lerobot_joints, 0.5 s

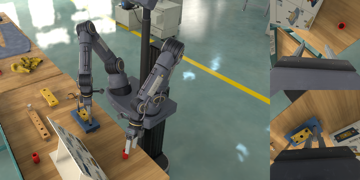R joints -21 33 10 112 -30 50 83, 381 -47 146, 0 0 -100, 51 86 0, 19. L joints -26 5 -45 126 -43 24 125, 398 364 181, 38 18 -91, -84 -33 -42, 70. Torso joints 578. Base. Camera 911 948 1087, -55 -60 -58, -75 66 2
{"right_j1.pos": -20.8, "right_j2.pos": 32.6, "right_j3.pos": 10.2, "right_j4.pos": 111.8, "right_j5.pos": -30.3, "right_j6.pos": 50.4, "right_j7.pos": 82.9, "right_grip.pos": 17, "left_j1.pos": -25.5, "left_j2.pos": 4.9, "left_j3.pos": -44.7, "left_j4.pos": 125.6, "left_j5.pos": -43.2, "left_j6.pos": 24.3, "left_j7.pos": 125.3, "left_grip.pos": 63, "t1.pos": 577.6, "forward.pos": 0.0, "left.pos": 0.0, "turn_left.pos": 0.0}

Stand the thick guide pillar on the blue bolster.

{"right_j1.pos": -20.7, "right_j2.pos": 34.2, "right_j3.pos": 9.3, "right_j4.pos": 112.6, "right_j5.pos": -31.4, "right_j6.pos": 48.0, "right_j7.pos": 83.5, "right_grip.pos": 0, "left_j1.pos": -25.5, "left_j2.pos": 4.9, "left_j3.pos": -44.7, "left_j4.pos": 125.6, "left_j5.pos": -43.2, "left_j6.pos": 24.3, "left_j7.pos": 125.3, "left_grip.pos": 63, "t1.pos": 577.7, "forward.pos": 0.0, "left.pos": 0.0, "turn_left.pos": 0.0}
